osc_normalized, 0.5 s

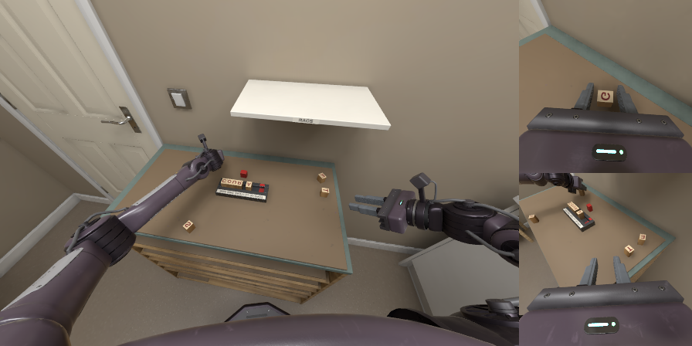R 385 -319 1047, 63 53 -57, 64 -77 0, 29. L 768 174 925, 77 25 -59, 31 -95 0, 43. Base. Camera 134 -9 1479, 67 -6 -74, -9 -100 0

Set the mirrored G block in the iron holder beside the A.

[0.000, 0.000, 0.000, 0.000, 0.000, 0.000, 0.47, 0.000, 0.000, 0.000, 0.000, 0.000, 0.000, 0.58, 0.000, 0.000, 0.000]
